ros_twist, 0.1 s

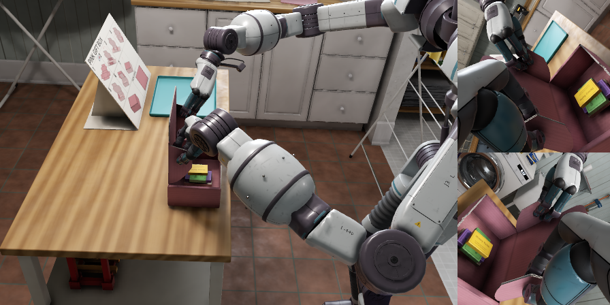R 718 -112 1019, 47 12 -87, 8 98 18, 1, tips 22 39 151, 29 55 151, 7 64 153. L 721 85 1019, 46 -15 -88, -3 98 -19, 0, tips 22 -40 151, 29 -58 151, 6 -60 153. Base. Camera 647 1052 1772, -4 -79 -61, -100 1 6

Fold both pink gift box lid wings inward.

right_twist: {linear: {x: 0.001, y: 0.005, z: 0.002}, angular: {x: 0.00, y: -0.04, z: -0.04}}
right_gripper: {position: 0.000}
right_thumb: {thumb_x: -0.002, thumb_y: -0.009, thumb_z: 0.010}
right_index: {index_x: 0.000, index_y: 0.000, index_z: 0.000}
right_middle: {middle_x: 0.000, middle_y: 0.000, middle_z: 0.000}
left_twist: {linear: {x: -0.003, y: -0.002, z: -0.001}, angular: {x: 0.01, y: -0.06, z: -0.01}}
left_gripper: {position: 0.001}
left_thumb: {thumb_x: -0.003, thumb_y: -0.011, thumb_z: 0.002}
left_index: {index_x: 0.000, index_y: 0.016, index_z: -0.004}
left_middle: {middle_x: -0.001, middle_y: 0.025, middle_z: -0.008}
cmd_vel: {linear: {x: 0.000, y: 0.000}, angular: {z: 0.00}}
